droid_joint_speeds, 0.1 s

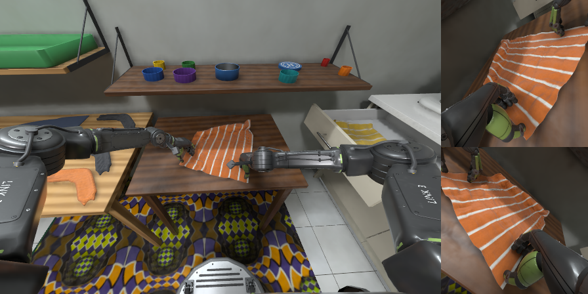R joints 81 39 -108 107 37 -60 83, 502 -126 771, -1 0 -100, 99 10 -1, 46, tips 15 17 124, 21 77 125, 4 78 125, -12 78 121, -28 80 109. L joints 91 32 -124 73 112 -22 -13, 598 150 771, -1 -1 -100, -73 68 0, 46, tips 15 -17 124, 21 -77 125, 4 -77 125, -13 -78 122, -28 -80 109. Torso joints 362. Base. Head -2 45. Camera 105 -3 1333, 70 -2 -71, -3 -100 0

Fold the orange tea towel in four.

[-0.05, -0.01, -0.01, -0.04, -0.05, 0.02, 0.02, 0.52, 0.000, 0.000, 0.000, 0.000, 0.000, 0.000, 0.000, 0.000, 0.000, 0.000, 0.000, 0.000, 0.000, 0.000, 0.000, -0.06, -0.01, 0.02, -0.04, 0.00, 0.02, -0.03, 0.52, 0.000, 0.000, 0.000, 0.000, 0.000, 0.000, 0.000, 0.000, 0.000, 0.000, 0.000, 0.000, 0.000, 0.000, 0.000, 0.000, 0.000, 0.000, 0.00, 0.00, 0.00]
